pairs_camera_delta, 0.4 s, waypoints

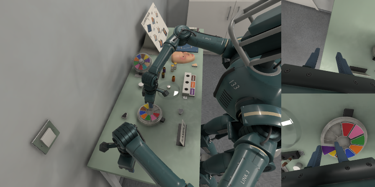R 65 55 975, 11 59 80, -21 80 -56, 37. L -27 265 647, 9 68 73, 26 -72 64, 47. Base. Camera 1620, -9 -68 -73

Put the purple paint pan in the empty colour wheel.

R: position x=-1 y=+6 z=+7 rotation rx=+0.3 ry=-0.6 rz=-0.1 grip=-6 | L: position x=+0 y=+0 z=+0 | base forward=+0 left=+0 turn_left=+0.0
